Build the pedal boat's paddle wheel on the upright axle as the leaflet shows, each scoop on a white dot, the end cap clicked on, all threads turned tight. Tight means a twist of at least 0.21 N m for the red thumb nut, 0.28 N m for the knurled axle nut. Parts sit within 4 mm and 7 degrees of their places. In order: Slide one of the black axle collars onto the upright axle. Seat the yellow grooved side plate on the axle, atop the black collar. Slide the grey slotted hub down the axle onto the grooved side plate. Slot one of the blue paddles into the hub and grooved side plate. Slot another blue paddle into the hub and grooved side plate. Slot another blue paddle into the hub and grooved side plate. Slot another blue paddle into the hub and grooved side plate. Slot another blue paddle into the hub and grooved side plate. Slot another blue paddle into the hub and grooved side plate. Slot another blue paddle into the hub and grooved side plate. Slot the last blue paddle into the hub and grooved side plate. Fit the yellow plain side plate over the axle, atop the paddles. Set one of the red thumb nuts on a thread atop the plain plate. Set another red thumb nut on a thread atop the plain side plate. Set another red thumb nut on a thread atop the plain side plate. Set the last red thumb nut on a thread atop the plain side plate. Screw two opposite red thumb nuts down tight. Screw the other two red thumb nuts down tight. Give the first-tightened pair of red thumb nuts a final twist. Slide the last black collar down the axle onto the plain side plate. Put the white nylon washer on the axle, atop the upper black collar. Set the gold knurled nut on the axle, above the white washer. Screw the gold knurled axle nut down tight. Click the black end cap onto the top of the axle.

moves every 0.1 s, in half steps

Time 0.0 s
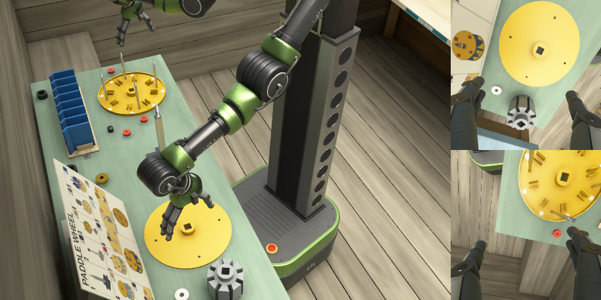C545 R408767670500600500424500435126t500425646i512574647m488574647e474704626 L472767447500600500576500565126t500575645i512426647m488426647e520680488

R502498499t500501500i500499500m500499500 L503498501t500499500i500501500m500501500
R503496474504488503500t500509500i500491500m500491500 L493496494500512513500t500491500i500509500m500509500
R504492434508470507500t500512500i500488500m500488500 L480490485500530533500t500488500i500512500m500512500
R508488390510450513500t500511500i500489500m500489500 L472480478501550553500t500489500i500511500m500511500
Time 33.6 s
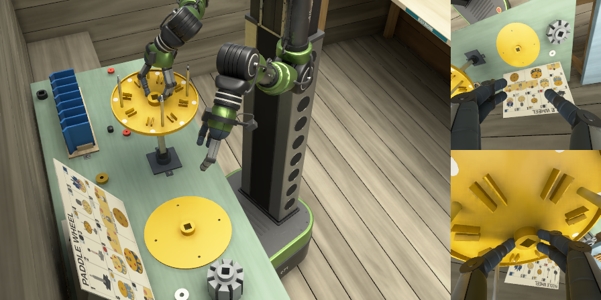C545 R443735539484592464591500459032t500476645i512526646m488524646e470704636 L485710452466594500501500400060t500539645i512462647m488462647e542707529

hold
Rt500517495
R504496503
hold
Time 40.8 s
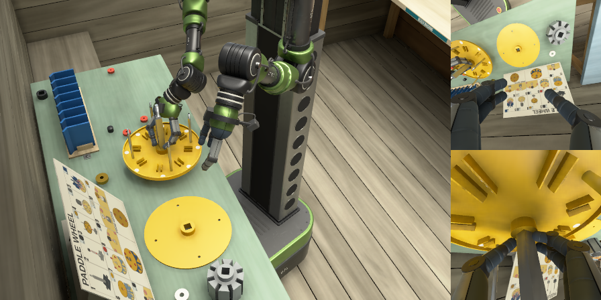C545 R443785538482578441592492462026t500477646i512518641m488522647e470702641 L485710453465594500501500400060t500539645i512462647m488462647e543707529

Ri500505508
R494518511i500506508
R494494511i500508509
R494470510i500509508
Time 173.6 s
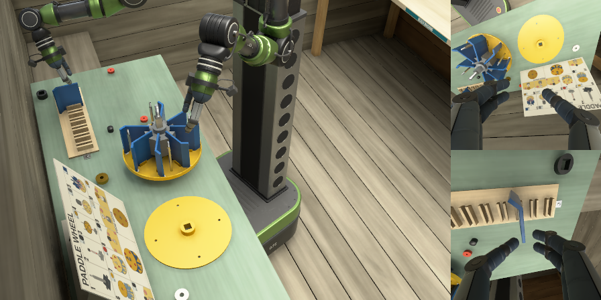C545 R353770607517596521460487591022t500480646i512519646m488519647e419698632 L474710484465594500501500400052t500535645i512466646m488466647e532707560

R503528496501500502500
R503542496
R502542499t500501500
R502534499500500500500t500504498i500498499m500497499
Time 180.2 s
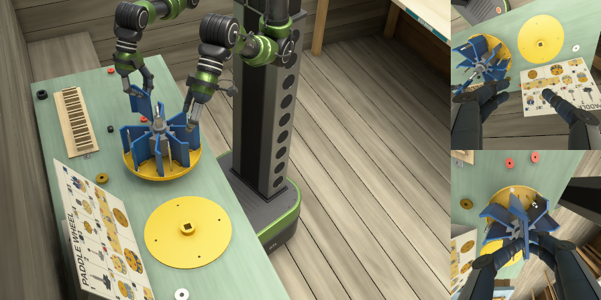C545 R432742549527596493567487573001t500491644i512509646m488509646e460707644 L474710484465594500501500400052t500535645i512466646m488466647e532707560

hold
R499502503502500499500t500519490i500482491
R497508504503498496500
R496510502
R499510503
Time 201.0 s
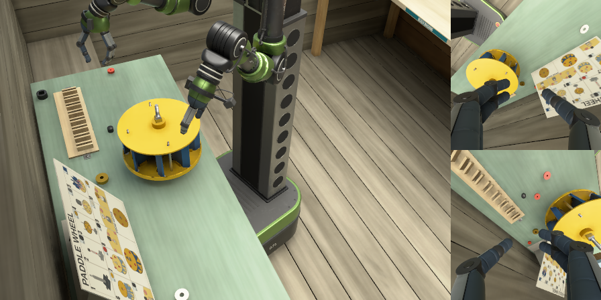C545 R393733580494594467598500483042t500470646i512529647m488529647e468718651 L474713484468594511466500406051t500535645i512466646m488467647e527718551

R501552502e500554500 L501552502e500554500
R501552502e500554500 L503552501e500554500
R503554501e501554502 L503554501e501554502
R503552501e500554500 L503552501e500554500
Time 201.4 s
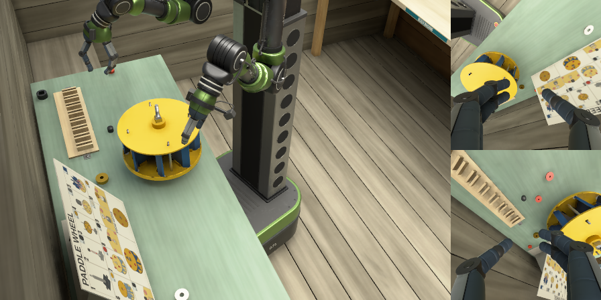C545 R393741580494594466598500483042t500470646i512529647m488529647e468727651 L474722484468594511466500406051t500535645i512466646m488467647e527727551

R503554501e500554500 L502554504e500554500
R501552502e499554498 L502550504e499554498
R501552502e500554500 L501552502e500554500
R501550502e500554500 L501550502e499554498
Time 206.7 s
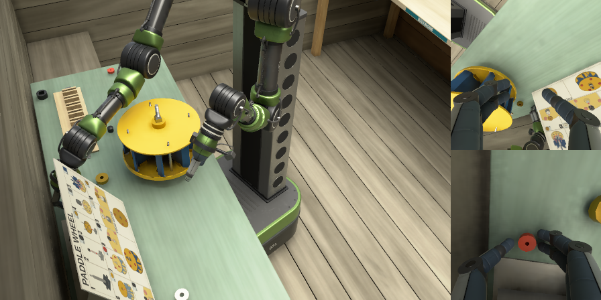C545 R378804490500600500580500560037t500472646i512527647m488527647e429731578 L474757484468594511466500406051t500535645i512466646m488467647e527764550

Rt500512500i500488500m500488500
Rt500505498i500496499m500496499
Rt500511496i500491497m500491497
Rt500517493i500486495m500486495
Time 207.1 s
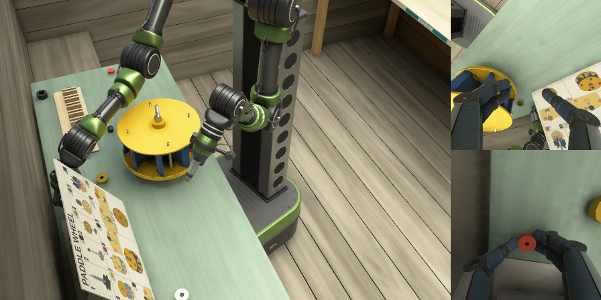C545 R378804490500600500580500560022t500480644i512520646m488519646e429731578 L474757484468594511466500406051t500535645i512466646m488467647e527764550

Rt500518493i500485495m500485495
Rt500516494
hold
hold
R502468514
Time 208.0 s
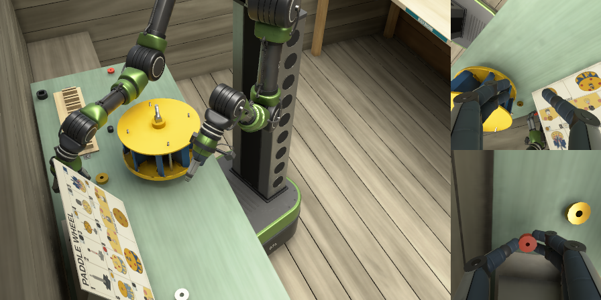C545 R380792496500600499580501559018t500483643i512518645m488518645e432740585 L474757484468594511466500406051t500535645i512466646m488467647e527764550

R529402590500504500500
R530402592
R530402592502504499500
R530402592
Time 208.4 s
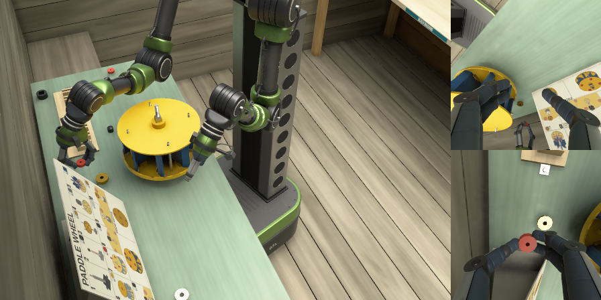C545 R384776511499600498582501558018t500483643i512518645m488518645e436748595 L474757484468594511466500406051t500535645i512466646m488467647e527764550

R529404590502504499500
R529410586
R525420577
R518446553504502498500
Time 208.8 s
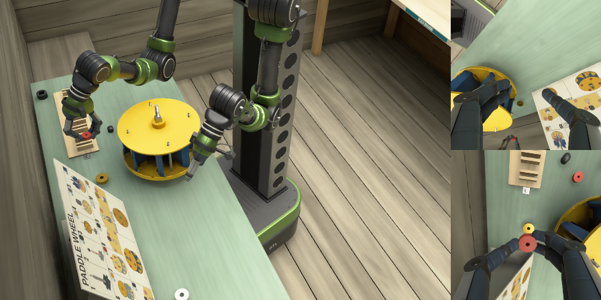C545 R389761525499600498582502557018t500483643i512518645m488518645e438752600 L474757484468594511466500406051t500535645i512466646m488467647e527764550

R509470529
hold
hold
hold
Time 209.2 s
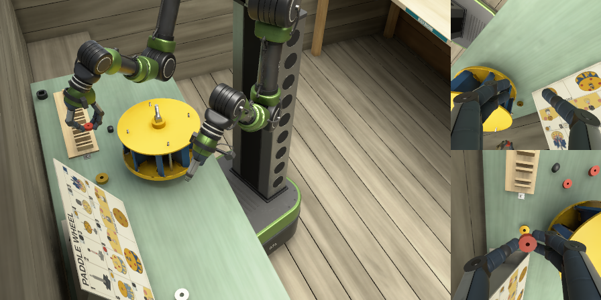C545 R390757528500600500583500556018t500483643i512518645m488518645e437752600 L474757484468594511466500406051t500535645i512466646m488467647e527764550

hold
R502496504 L502496504
R502490504e500490500 L501490502e499490498
R501478502e500480500 L501478502e499480498
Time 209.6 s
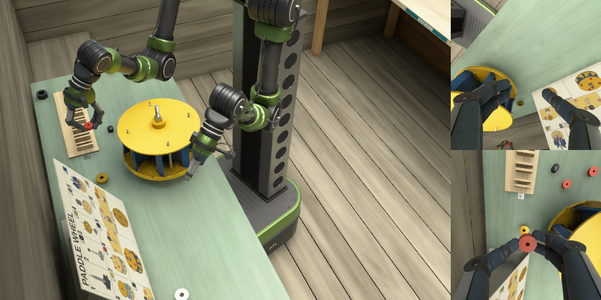C545 R390756528500600500583500556018t500483643i512518645m488518645e437751600 L474756484468594511466500406051t500535645i512466646m488467647e527764550

R501466502e500466500 L501464502e499466498
R501454502e497456499 L501454502e499456498
R501442502e496448497 L501442502e497448493
R501434502e496442495 L501434502e495446489
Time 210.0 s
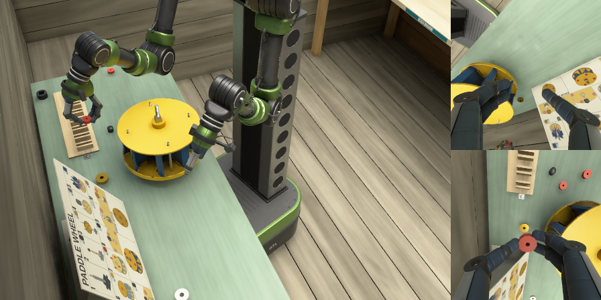C545 R390749528500600500583500556018t500483643i512518645m488518645e437745600 L474749484468594511466500406051t500535645i512466646m488467647e526757550

R499436503e496442497 L501436502e497444493
R499438503e497442499 L502438504e497444495
R500442504e498444501 L500442504e499444498
R502442504e500444500 L500442504e499444498
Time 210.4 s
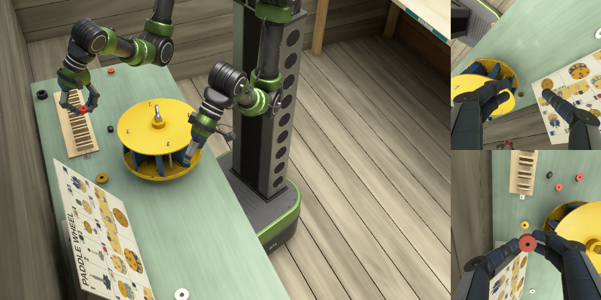C545 R390738528500600500583500556018t500483643i512518645m488518645e437735600 L474739484468594511466500406051t500535645i512466646m488467647e526748549

R502442504e500444500 L499442503e499444498
R501446502e500444500 L501446502e500444500
R501444502e500444500 L501444502e499444498
R501444502e500444500 L501444502e499444498
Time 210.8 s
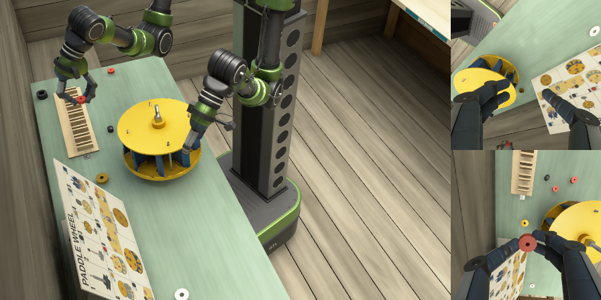C545 R390730528500600500583500556018t500483643i512518645m488518645e437726600 L474731484468594511466500406051t500535645i512466646m488467647e526739549

R501442502e499444498 L501440502e498444496
R501444502t500514495m500486495e500444500 L502444504e500444500
R502444504e500444500 L502444504e500444500
R502446504e500446500 L502446504e500444500
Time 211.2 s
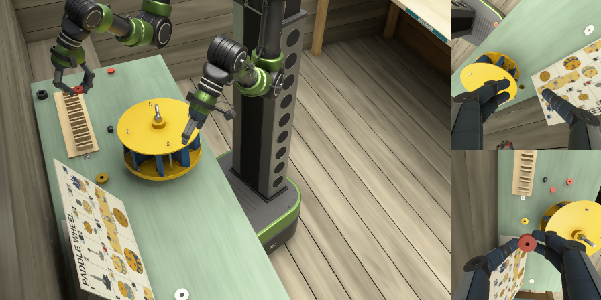C545 R390720528500600500583500556018t500482644i512518645m488517645e437717600 L474720484468594511466500406051t500535645i512466646m488467647e526729549

R502446504e498446501 L501446502e499446498
R501444502e497446499 L501444502e499446498
R499444503e497446499 L501444502e499446498
R499446503e498446501 L501446502e500446500
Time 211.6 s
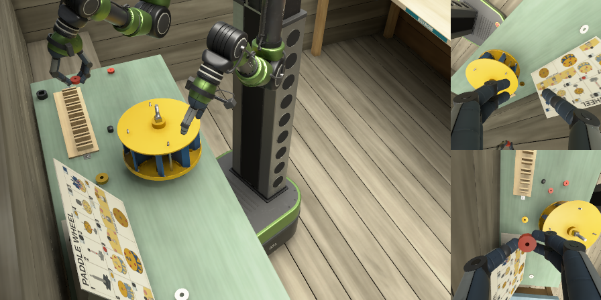C545 R390711528500600500583500556018t500482644i512518645m488517645e437708600 L474711484468594511466500406051t500535645i512466646m488467647e526720549

R500446504e498446501 L502446504e500446500
R502446504e500446500 L500446504e500446500
R502450504e501448502 L500450504e502446504
R501460502e503452505 L500460504e503450507
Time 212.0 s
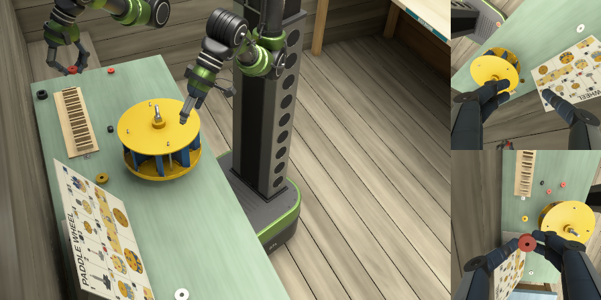C545 R390703528500600500583500556018t500482644i512518645m488517645e437699600 L474703484468594511466500406051t500535645i512466646m488467647e526712549

R501474502e502466504 L501474502e503464507
hold
L501494502
hold
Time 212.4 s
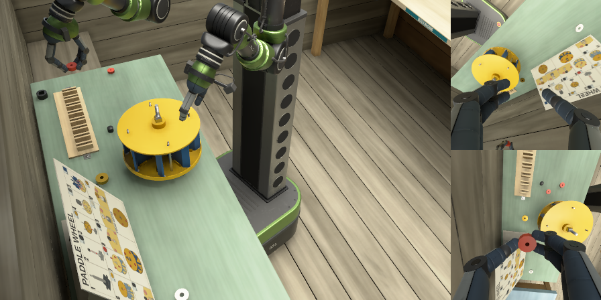C545 R390701528500600500583500556018t500482644i512518645m488517645e438695601 L474701484468594511466500406051t500535645i512466646m488467647e527707550

hold
R527516496500494500500
R555538490500486500500
R584560485500478500500
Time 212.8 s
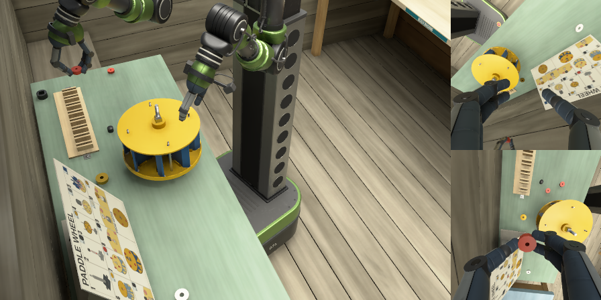C545 R395704527500600500580500560018t500482644i512518645m488517645e439696602 L474701484468594511466500406051t500535645i512466646m488467647e527707550

R597570481500474500500
R603574480499474498500
R604576477499474498500
R604578477499474498500
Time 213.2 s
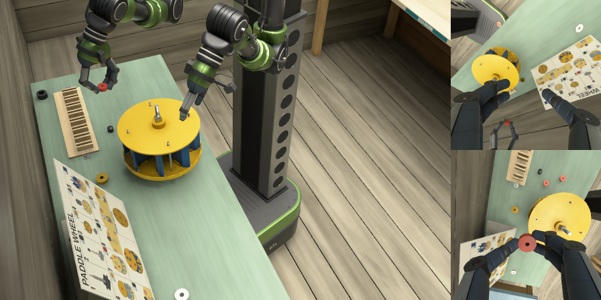C545 R412717523500600500571500571018t500482644i512518645m488517645e447700608 L474701484468594511466500406051t500535645i512466646m488467647e527707550

R605578479500472500500
R605578479500472500500
R605576479500472500500
R605578479499474498500
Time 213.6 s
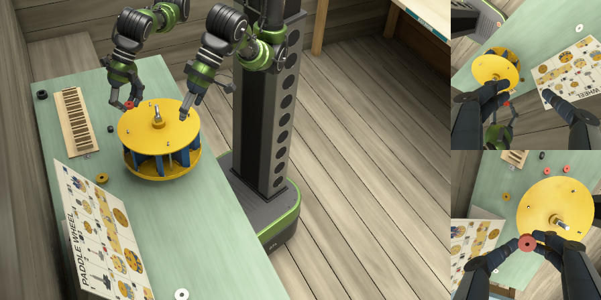C545 R429730519500600501558499581018t500482644i512518645m488517645e453703613 L474701484468594511466500406051t500535645i512466646m488467647e527707550

R605576479499474498500
R603578480499474498500
R601578479499474498500
R591578482499476498500
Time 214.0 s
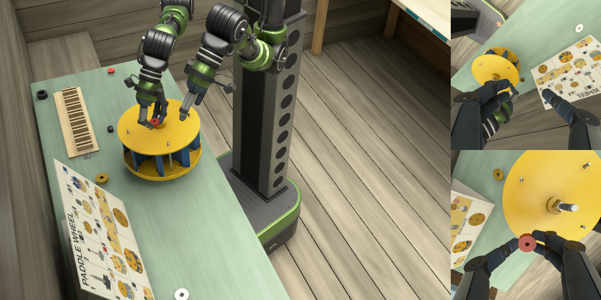C545 R446743515500600501546499589018t500482644i512518645m488517645e458703615 L474701484468594511466500406051t500535645i512466646m488467647e527707550

R577574486499480498500
R552552493500486500500
hold
hold
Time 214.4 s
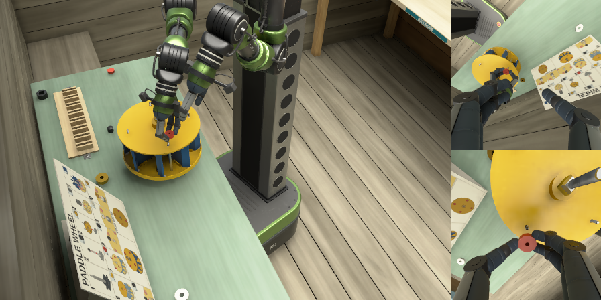C545 R455752513500600502539498592018t500482644i512518645m488517645e460703615 L474701484468594511466500406051t500535645i512466646m488467647e527707550

R501500502
R499498503497500499500
hold
hold
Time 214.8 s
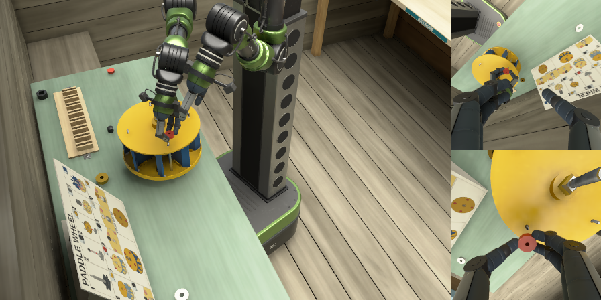C545 R454752513500600501538499592018t500482644i512518645m488517645e460704615 L474701484468594511466500406051t500535645i512466646m488467647e527707550

hold
R498506505
R494510507502500499500
R493516508
R493516508
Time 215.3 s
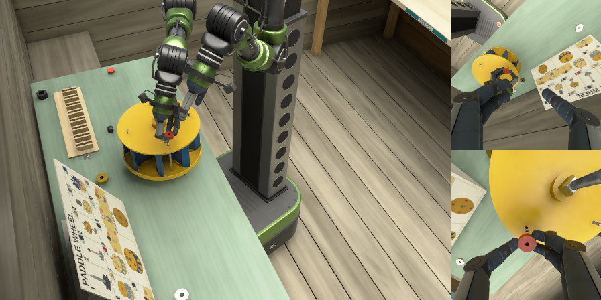C545 R454753514501600501539499592018t500482644i512518645m488517645e460704615 L474701484468594511466500406051t500535645i512466646m488467647e527707550

R493516508
R493516508
R494514507
R498510505
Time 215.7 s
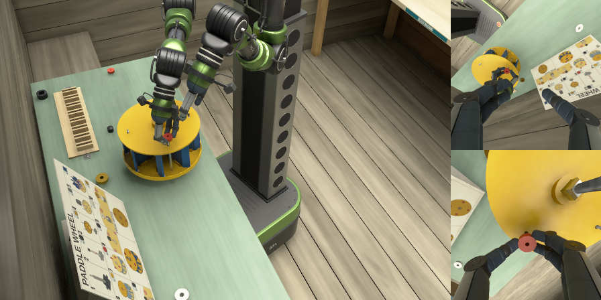C545 R453756515501600502538498592018t500482644i512518645m488517645e459704616 L474701484468594511466500406051t500535645i512466646m488467647e527707550

hold
R499502503
hold
hold
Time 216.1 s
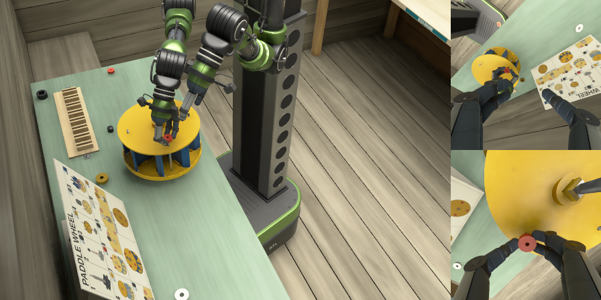C545 R452757515501600502538498592018t500482644i512518645m488517645e459704616 L474701484468594511466500406051t500535645i512466646m488467647e527707550

hold
R501502502
R501508502
R501512502
R499514503
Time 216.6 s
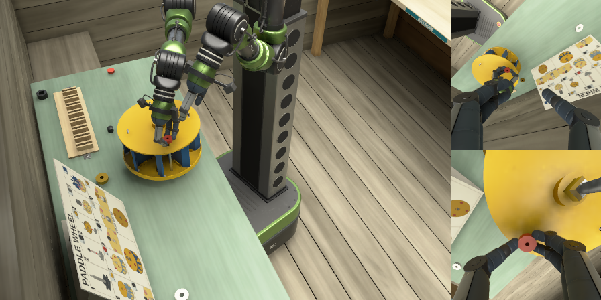C545 R452758515501600502539498592018t500482644i512518645m488517645e459704616 L474701484468594511466500406051t500535645i512466646m488467647e527707550

hold
hold
hold
hold
R502504504
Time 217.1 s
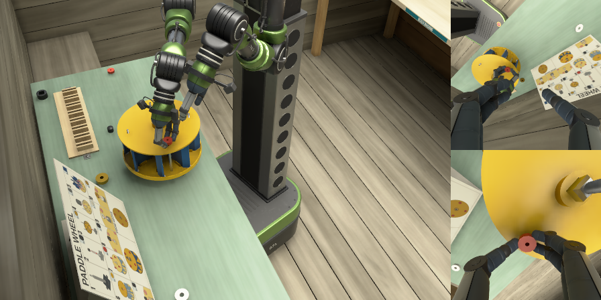C545 R452760514501600502539498592018t500482644i512518645m488517645e459704616 L474701484468594511466500406051t500535645i512466646m488467647e527707550

R502508504500506500500
R500508504500538500500
R499504503500578500500
R499500503500608500500
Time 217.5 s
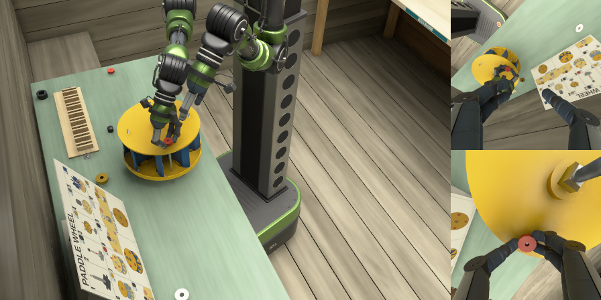C545 R452761515502600502560497580018t500482644i512518645m488517645e460703615 L474701484468594511466500406051t500535645i512466646m488467647e527707550

R499500503500620500500
R499500503498624501500
R497500504499624503500
R498500505501626502500
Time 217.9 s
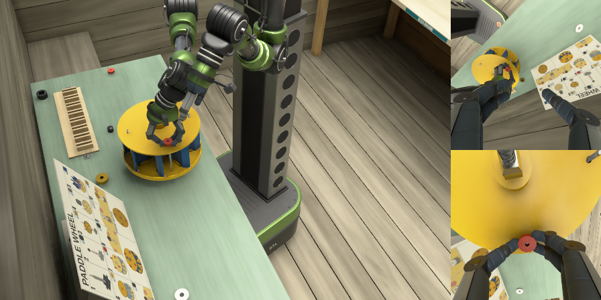C545 R452761515502600500598498522018t500482644i512518645m488517645e462700606 L474701484468594511466500406051t500535645i512466646m488467647e527707550

R500500504501626502500
R500500504500626500500
R500498504501618502500t500511496i500490497m500490496
R500498504501584502500t500504499i500497499m500496499
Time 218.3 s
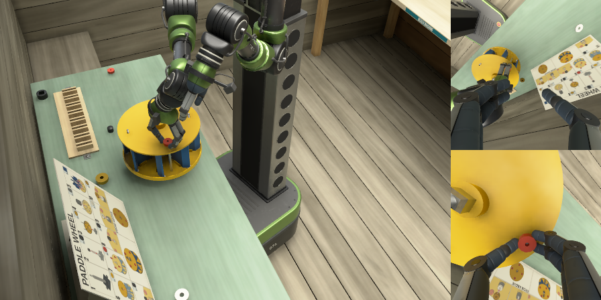C545 R452761515501600498589498454018t500482644i512518645m488517645e462695595 L474701484468594511466500406051t500535645i512466646m488467647e527707550

R499496503502546499500t500499500i500501500m500501500
Rt500498500i500502500m500502500
R499498503t500497500i500503500m500503500
Rt500496500i500504500m500504500
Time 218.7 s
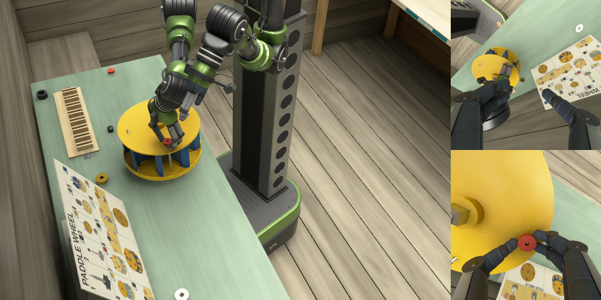C545 R452761515502600499582498443024t500479644i512521646m488520646e462693592 L474701484468594511466500406051t500535645i512466646m488467647e527707550

Rt500494500i500506500m500506500
Rt500495501i500505501m500506501
Rt500496501
R501484502494498501500t500496501i500504501m500504501
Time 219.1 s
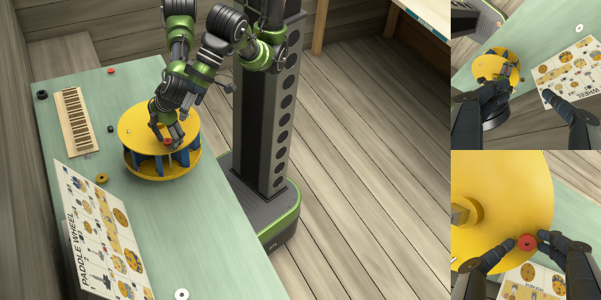C545 R452761515502600499582498443036t500473645i512526647m488526646e462693592 L474701484468594511466500406051t500535645i512466646m488467647e527707550

R501460502483492501500i500503500m500503500
R500428509471486500500t500497500
R496400520463478502500
R486394544468472502500t500499500m500501500
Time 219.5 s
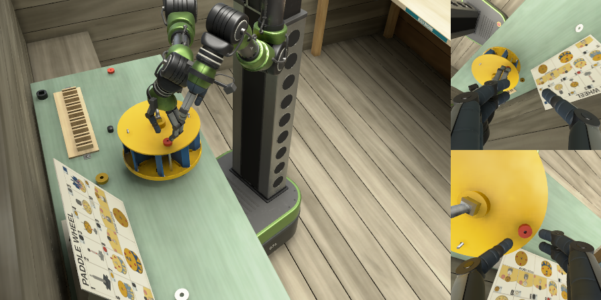C545 R452749516502599483587490451041t500470645i512529646m488528646e462698601 L474701484468594511466500406051t500535645i512466646m488467647e527707550

R470410578481464502500
R456438605497460504500
R447464622506456504500
R444484630511456506500
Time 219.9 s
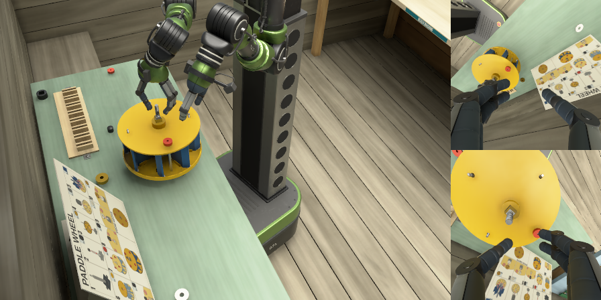C545 R445739532505598481595489472042t500470645i512529646m488529646e460705619 L474701484468594511466500406051t500535645i512466646m488467647e527707550

R443498633511456506500
R445512632511456506500
R447524631511458506500
R448538628512458507500
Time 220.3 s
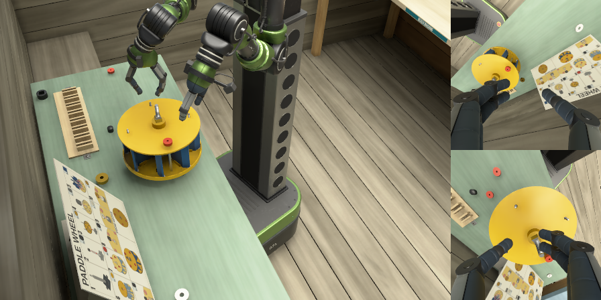C545 R435741554506599489600493496042t500470645i512529646m488529646e459707639 L474701484468594511466500406051t500535645i512466646m488467647e526707550

R450548623511460508500
R452560618511460508500
R453568615509462509500
R455576612509464509500
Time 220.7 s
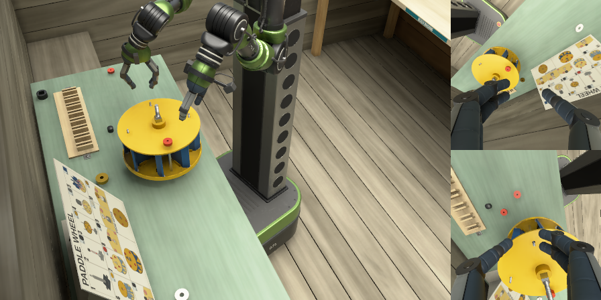C545 R427751573504600496598497519042t500470645i512529646m488529646e463706659 L474701484468594511466500406051t500535645i512466646m488467647e526707550

R457582606507466510500
R464594592506470508500
R473610570503478507500
R484626545502486504500
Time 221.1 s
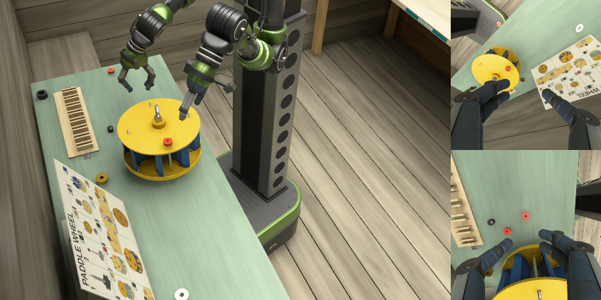C545 R421767587500600500594500534042t500470645i512529646m488529646e472702671 L474700484468594511466500406051t500535645i512466646m488467647e526707550

R493636523
R498634510
R500626504
R501600502
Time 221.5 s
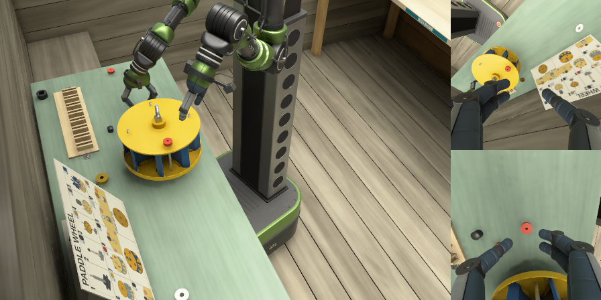C545 R420789589500600500593500536042t500470645i512529646m488529646e472703669 L474701484468594511466500406051t500535645i512466646m488467647e526707550

R503560501
hold
hold
hold
hold
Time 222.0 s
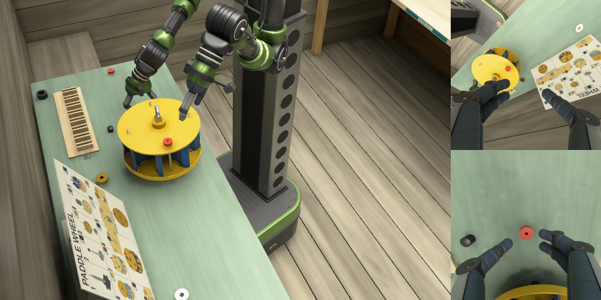C545 R420795589500600500593500536042t500470645i512529646m488529646e471704667 L474701484468594511466500406051t500535645i512466646m488467647e526707550

R499512503500498500500
R499528503
R499540503
R501544502
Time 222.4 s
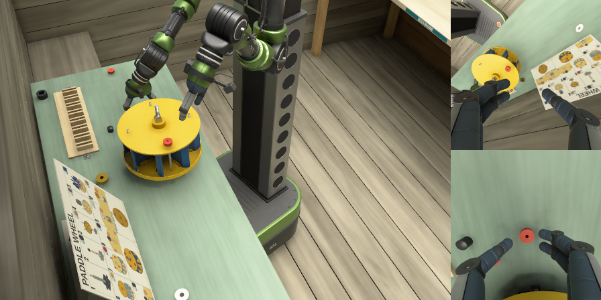C545 R420798589500600500593500537042t500470645i512529646m488529646e471704665 L474701484468594511466500406051t500535645i512466646m488467647e526707550

R502534504t500504500i500497500m500497500
R501522502t500502500i500498500m500498500
R501510502t500504499i500496499m500496499
Rt500499500i500499500m500500501
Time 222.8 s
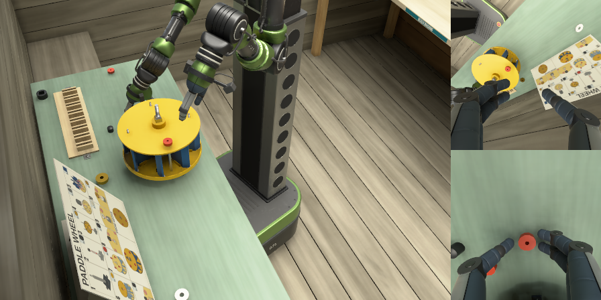C545 R420803589500600500593500537038t500472645i512527646m488527646e470705663 L474701484468594511466500406051t500535645i512466646m488467647e526707550

Rt500499500m500501500
Rt500503501i500497501m500497501
Rt500511500i500489500m500488500
Rt500511500i500489500
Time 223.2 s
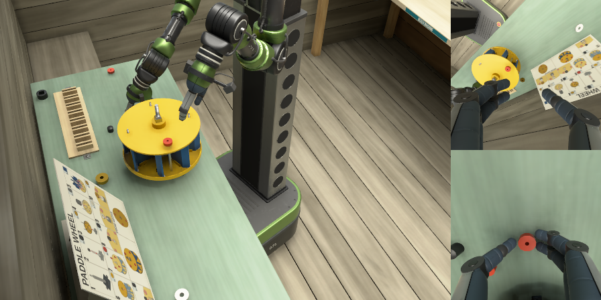C545 R420803589500600500593500537030t500476646i512523647m488523647e470705663 L474701484468594511466500406051t500535645i512466646m488467647e526707550

Rt500503499i500497499m500497499
Rt500508497i500494498m500493497
R501500502t500515494i500490496m500488495
Rt500518492i500487495m500485494
